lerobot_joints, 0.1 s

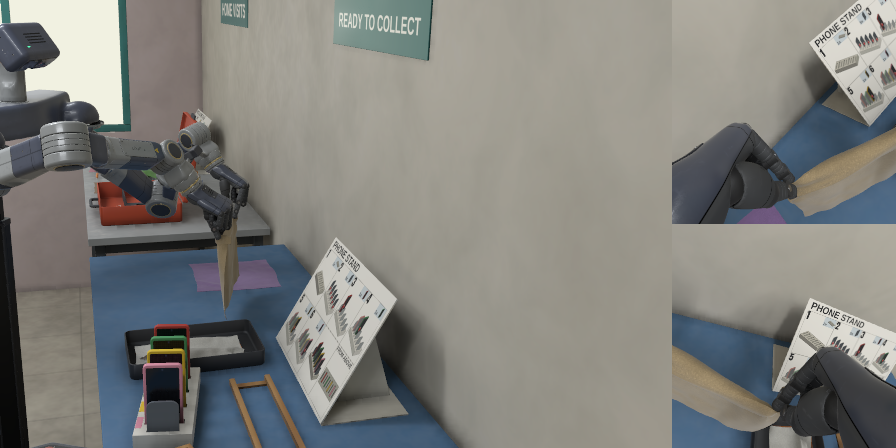R joints 14 109 -103 88 75 -55 79, 542 51 263, -1 18 -98, 99 15 2, 0, tips 5 46 122, 18 47 124, 6 45 65, -10 42 58, -22 41 53. L joints 47 55 -47 109 40 -99 37, 515 234 264, 4 -17 -98, -99 -15 -2, 0, tips 13 -38 126, 17 -51 125, 6 -45 64, -10 -43 57, -22 -41 51. Torso joints 606. Base. Camera 1176 -1644 820, -19 94 -28, 98 21 4
{"right_j1.pos": 14.5, "right_j2.pos": 109.3, "right_j3.pos": -102.9, "right_j4.pos": 88.5, "right_j5.pos": 74.9, "right_j6.pos": -55.2, "right_j7.pos": 78.9, "right_grip.pos": 0, "right_thumb_x.pos": 5.4, "right_thumb_y.pos": 46.0, "right_thumb_z.pos": 122.1, "right_index_x.pos": 17.8, "right_index_y.pos": 47.4, "right_index_z.pos": 124.3, "right_middle_x.pos": 6.3, "right_middle_y.pos": 44.9, "right_middle_z.pos": 64.8, "right_ring_x.pos": -10.4, "right_ring_y.pos": 42.5, "right_ring_z.pos": 57.7, "right_little_x.pos": -22.0, "right_little_y.pos": 41.1, "right_little_z.pos": 52.6, "left_j1.pos": 47.3, "left_j2.pos": 54.9, "left_j3.pos": -47.3, "left_j4.pos": 108.8, "left_j5.pos": 40.1, "left_j6.pos": -99.5, "left_j7.pos": 37.0, "left_grip.pos": 0, "left_thumb_x.pos": 12.8, "left_thumb_y.pos": -38.2, "left_thumb_z.pos": 126.2, "left_index_x.pos": 16.7, "left_index_y.pos": -50.9, "left_index_z.pos": 125.5, "left_middle_x.pos": 6.0, "left_middle_y.pos": -45.1, "left_middle_z.pos": 63.9, "left_ring_x.pos": -9.9, "left_ring_y.pos": -42.8, "left_ring_z.pos": 56.8, "left_little_x.pos": -22.1, "left_little_y.pos": -41.2, "left_little_z.pos": 51.2, "t1.pos": 605.8, "forward.pos": 0.0, "left.pos": 0.0, "turn_left.pos": 0.0}

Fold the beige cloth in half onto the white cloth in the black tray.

{"right_j1.pos": 14.5, "right_j2.pos": 109.1, "right_j3.pos": -102.5, "right_j4.pos": 88.6, "right_j5.pos": 74.6, "right_j6.pos": -55.7, "right_j7.pos": 79.0, "right_grip.pos": 0, "right_thumb_x.pos": 15.5, "right_thumb_y.pos": 49.8, "right_thumb_z.pos": 121.7, "right_index_x.pos": 18.3, "right_index_y.pos": 42.2, "right_index_z.pos": 122.3, "right_middle_x.pos": 6.3, "right_middle_y.pos": 44.8, "right_middle_z.pos": 64.9, "right_ring_x.pos": -10.5, "right_ring_y.pos": 42.7, "right_ring_z.pos": 56.9, "right_little_x.pos": -21.7, "right_little_y.pos": 41.1, "right_little_z.pos": 52.7, "left_j1.pos": 47.2, "left_j2.pos": 55.3, "left_j3.pos": -47.1, "left_j4.pos": 108.5, "left_j5.pos": 40.6, "left_j6.pos": -99.6, "left_j7.pos": 36.5, "left_grip.pos": 0, "left_thumb_x.pos": 15.6, "left_thumb_y.pos": -54.7, "left_thumb_z.pos": 122.3, "left_index_x.pos": 18.4, "left_index_y.pos": -40.2, "left_index_z.pos": 121.7, "left_middle_x.pos": 6.1, "left_middle_y.pos": -45.1, "left_middle_z.pos": 64.0, "left_ring_x.pos": -10.0, "left_ring_y.pos": -42.9, "left_ring_z.pos": 56.9, "left_little_x.pos": -21.0, "left_little_y.pos": -41.5, "left_little_z.pos": 51.3, "t1.pos": 606.0, "forward.pos": 0.0, "left.pos": 0.1, "turn_left.pos": 0.0}
